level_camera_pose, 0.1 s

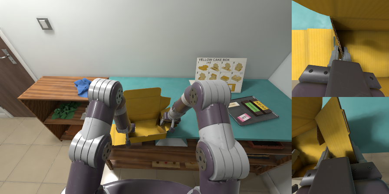R 135 680 462, -16 96 23, 99 16 -2, 57. L -113 722 452, 0 88 48, 100 1 -2, 15. Base. Camera 1542, 0 69 73, 100 0 0
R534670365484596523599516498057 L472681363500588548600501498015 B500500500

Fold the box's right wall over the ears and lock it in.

R533670366481596522598519498039 L471681363500588548600501498000
